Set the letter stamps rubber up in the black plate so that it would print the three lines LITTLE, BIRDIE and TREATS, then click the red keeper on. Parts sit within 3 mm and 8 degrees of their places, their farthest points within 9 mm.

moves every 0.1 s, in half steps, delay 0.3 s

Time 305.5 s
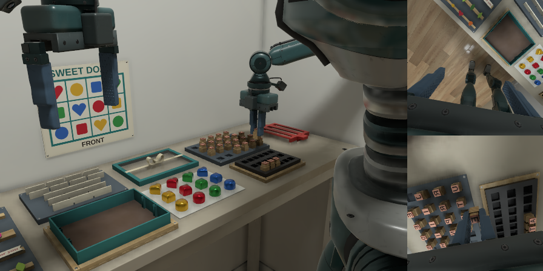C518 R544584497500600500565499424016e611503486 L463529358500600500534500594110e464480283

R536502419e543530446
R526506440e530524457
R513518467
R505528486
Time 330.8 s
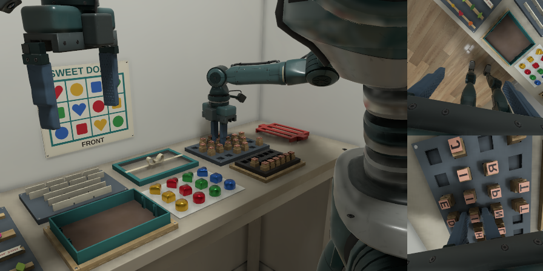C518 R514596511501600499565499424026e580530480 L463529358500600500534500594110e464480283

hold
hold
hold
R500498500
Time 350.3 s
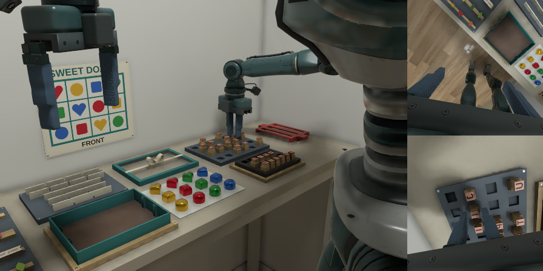C518 R527593523501600499565499424026e589523484 L463529358500600500534500594110e464480283

hold
R500500500500500500473
hold
hold
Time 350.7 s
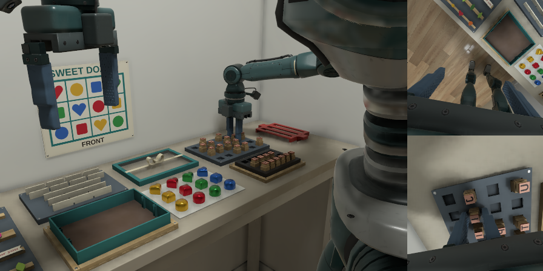C518 R527596523501600500565499424026e588524483 L463529358500600500534500594110e464480283

hold
hold
R500490500
R500476500
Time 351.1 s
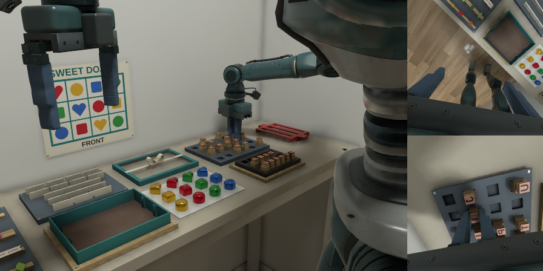C518 R527596523501600500565499424017e588524483 L463529358500600500534500594110e464480283

R502454498
R505442492
R519454474
R533474451e553486491
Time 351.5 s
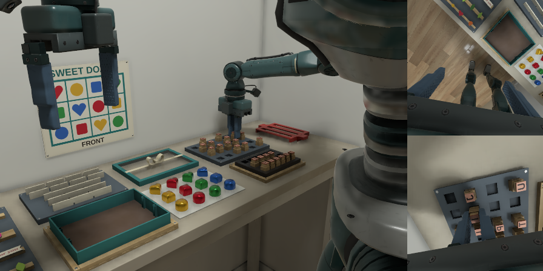C518 R527592523501600500565499424016e589523484 L463529358500600500534500594110e464480283

R547492428e570492478
R554498415
R559502409
R559502407
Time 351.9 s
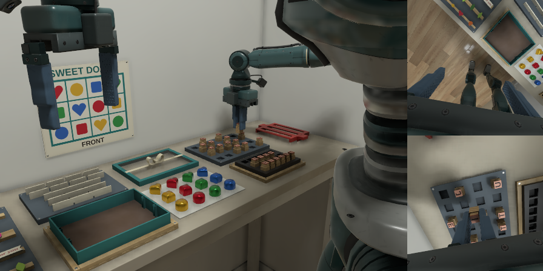C518 R532584515501600500565500424016e597519484 L463529358500600500534500594110e464480283

R559502407
R556502411
R549502426
R537506443
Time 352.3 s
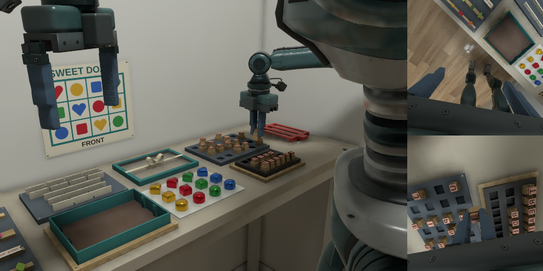C518 R544584496501600500565500424016e613517477 L463529358500600500534500594110e464480283

R521518468
R507528487
R500528498
R500520500
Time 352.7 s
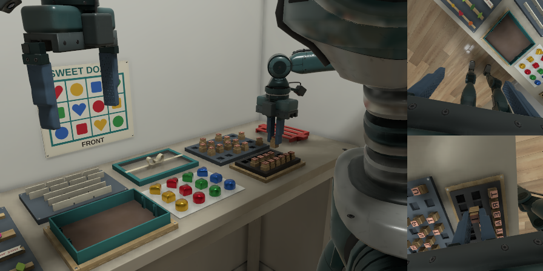C518 R553585482501600500565499424016e624516467 L463529358500600500534500594110e464480283

R500510500
hold
hold
hold
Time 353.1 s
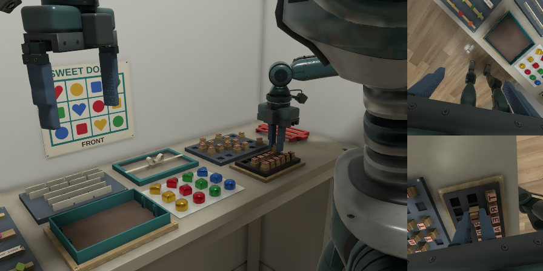C518 R554590481501600499565499424016e625518466 L463529358500600500534500594110e464480283

R500504500
R502508500e501508492
R502514502
R500516502
R498516500
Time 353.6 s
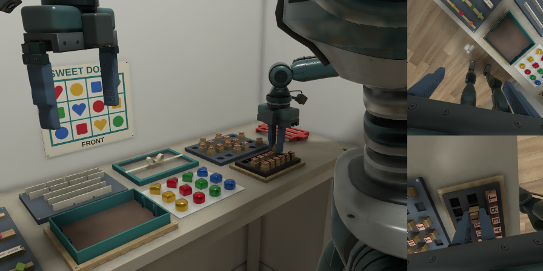C518 R554590481501600500565499424016e624518466 L463529358500600500534500594110e464480283

R500514500
R500510500
R500504500500500500510
R500502500
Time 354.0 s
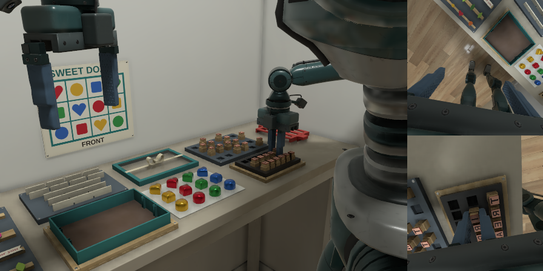C518 R554593481501600500565499424016e624520465 L463529358500600500534500594110e464480283

hold
hold
R500498500
R500488500
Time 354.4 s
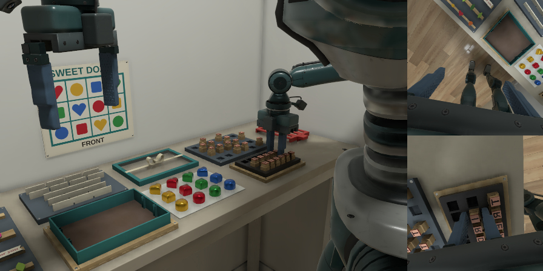C518 R554594481501600500565499424027e624520465 L463529358500600500534500594110e464480283

R500476500
R496466502
R485464509
R460476524
R432492542
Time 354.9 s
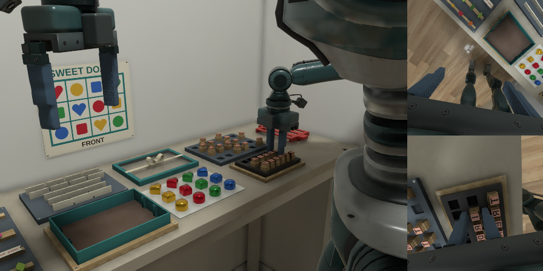C518 R554592481501600500565499424026e624519465 L463529358500600500534500594110e464480283

R413500552
R404500557
R402500559e400528535
R400500559e397532523
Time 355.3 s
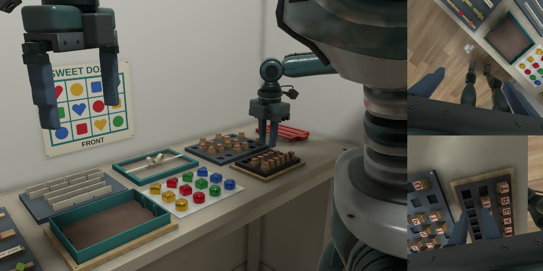C518 R546587486501600500565499424026e618520472 L463529358500600500534500594110e464480283

R398500559e394530516
R400500559
R402502557
R411504554
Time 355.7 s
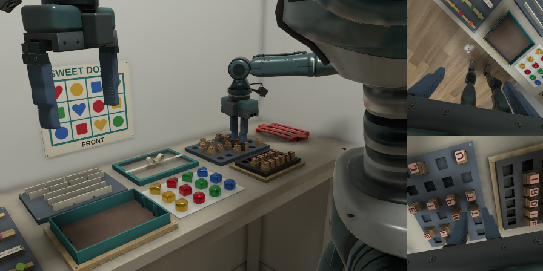C518 R526588498502600499565498424026e597525480 L463529358500600500534500594110e464480283

R434506538
R462506523
R483504510
hold
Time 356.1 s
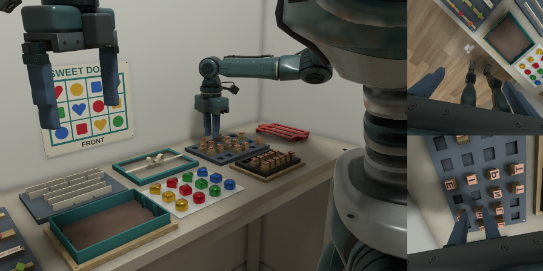C518 R506589510502600499565498424026e574528482 L463529358500600500534500594110e464480283

hold
hold
R500510500
R500520500
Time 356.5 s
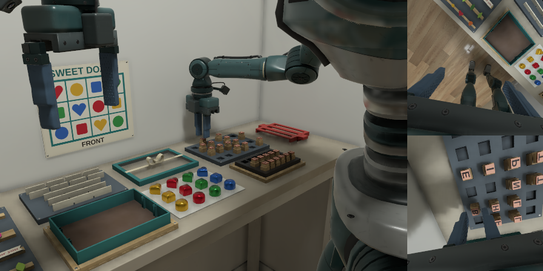C518 R501589513501600499565499424026e567528481 L463529358500600500534500594110e464480283

R500528498
R502528500
R500522500
R500512500
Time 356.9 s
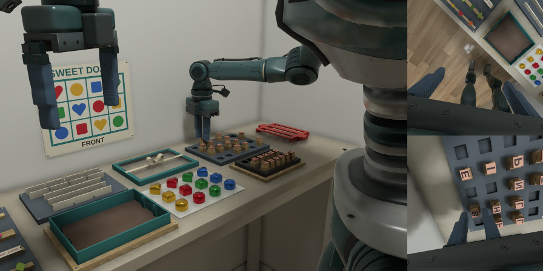C518 R501592513501600499565499424026e567529481 L463529358500600500534500594110e464480283

hold
hold
R500500500500500500473
hold
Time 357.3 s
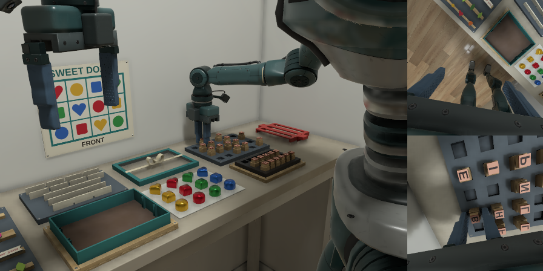C518 R501596513501600499565499424026e566530480 L463529358500600500534500594110e464480283

hold
hold
R500498500
R500488500
R500474500
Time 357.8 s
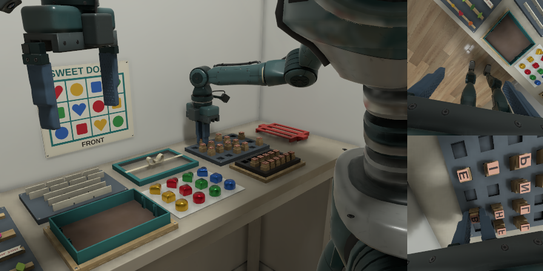C518 R501596513501600500565499424017e566530480 L463529358500600500534500594110e464480283

R504454498
R511440495
R532452485
R559476471
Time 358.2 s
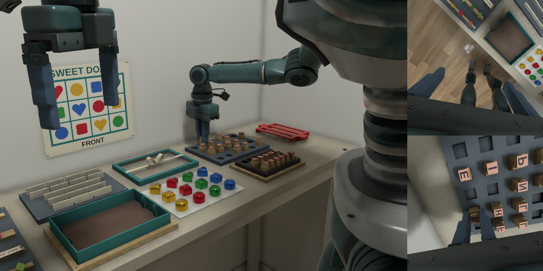C518 R501593513501600500565499424016e567529480 L463529358500600500534500594110e464480283

R582494459
R595498455e607486494
R601502451e610480488
R601502451e608472484
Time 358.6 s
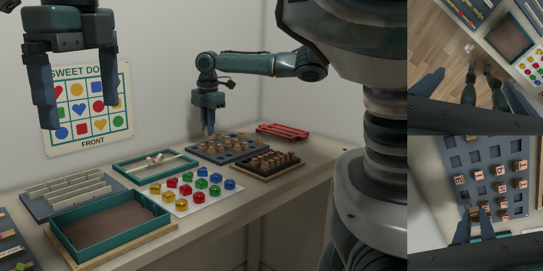C518 R507584510501600500565500424016e576527483 L463529358500600500534500594110e464480283

R601502451e605468478
R601502449e601470467
R603504449e599476453
R601504451e592480442
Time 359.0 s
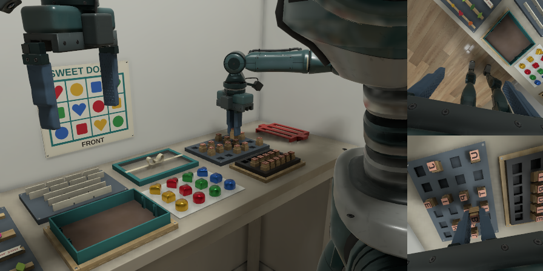C518 R527584500500600500565500424016e599523481 L463529358500600500534500594110e464480283

R588502460
R569506468
R540518482
R515528491
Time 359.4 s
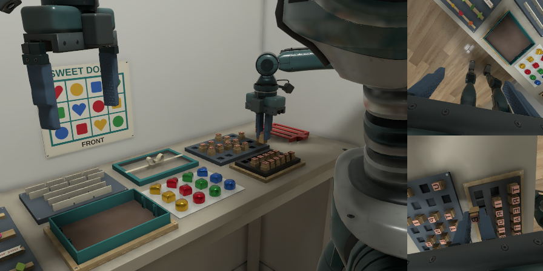C518 R548584490500600500565500424016e620517471 L463529358500600500534500594110e464480283

R502528498
R500522500
hold
hold
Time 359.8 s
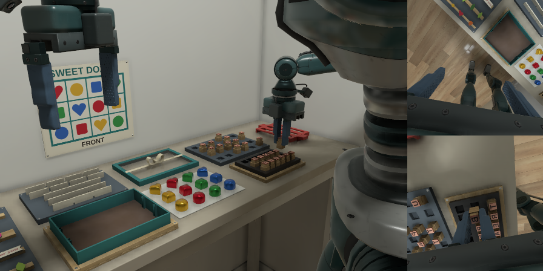C518 R558587485501600500565499424016e627516464 L463529358500600500534500594110e464480283

hold
R502504500
R502510500
R502514500
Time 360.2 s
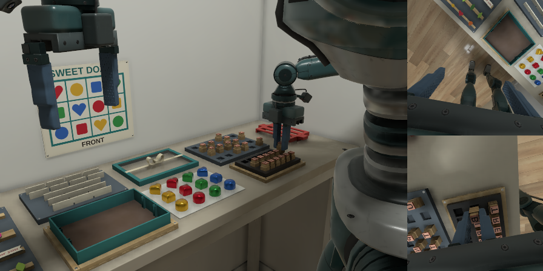C518 R558590485501600500565499424016e627517464 L463529358500600500534500594110e464480283

R500516500
R500516500
R500516500
R500510500
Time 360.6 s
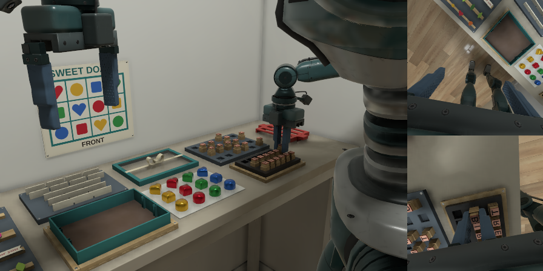C518 R558592485501600499565499424016e627517464 L463529358500600500534500594110e464480283

R500506500500500500510
hold
hold
hold
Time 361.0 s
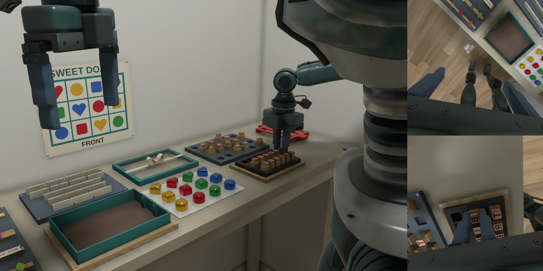C518 R558594485501600500565499424016e626518464 L463529358500600500534500594110e464480283

R500498500
R500488500
R500476500
R498468504
R489464509
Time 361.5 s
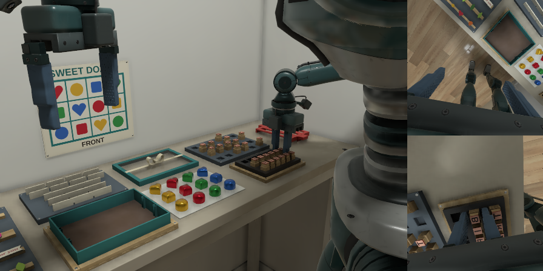C518 R558594485501600500565499424026e626518464 L463529358500600500534500594110e464480283

R467476529
R445492547
R428500566
R419500573
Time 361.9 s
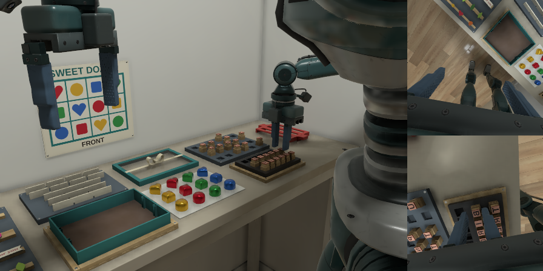C518 R558589486501600500565499424026e627516465 L463529358500600500534500594110e464480283

R415498574e413516548
R417500575e410522538
R415500574e405522529
R415500574e399522523
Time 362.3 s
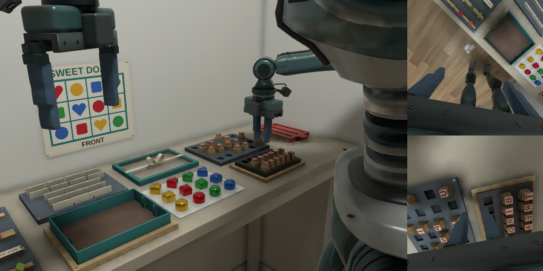C518 R544588498501600499565499424026e613518477 L463529358500600500534500594110e464480283

R417502571
R424504565
R445506547
R468506525
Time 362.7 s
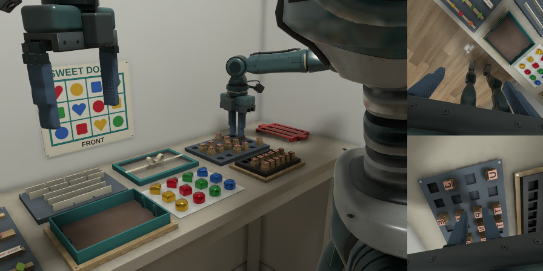C518 R526588514501600499565498424026e593522483 L463529358500600500534500594110e464480283

R487506509
R496502504
R498500500
hold
